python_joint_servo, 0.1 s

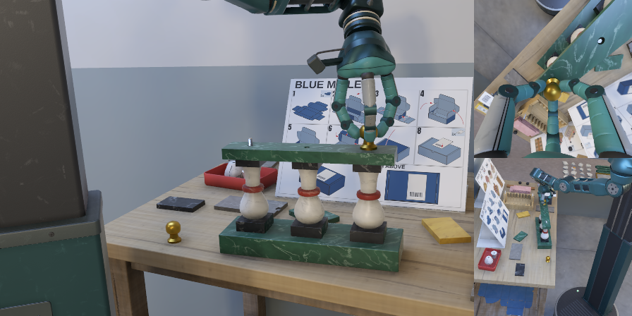R joints 80 60 28 -39 -107 -64, 98 -550 230, -5 -3 -100, 93 -36 -4, 26, tips 0 -22 152, 18 10 152, -18 10 152. Torso joints 825. Base. Camera -714 -151 428, 95 -20 -25, -22 -97 -6
arm.servo_j([1.404, 1.050, 0.495, -0.673, -1.865, -1.115])
arm.gripper.move(0.026)
arm.move_thumb(0.000, -0.022, 0.152)
arm.move_index(0.018, 0.010, 0.152)
arm.move_middle(-0.018, 0.010, 0.152)
torso.move(0.825)
base.move(0.000, 0.000, 0.000)

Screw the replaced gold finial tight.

arm.servo_j([1.397, 0.946, 0.721, -0.728, -1.851, -1.331])
arm.gripper.move(0.028)
arm.move_thumb(0.000, -0.024, 0.152)
arm.move_index(0.019, 0.011, 0.152)
arm.move_middle(-0.019, 0.011, 0.152)
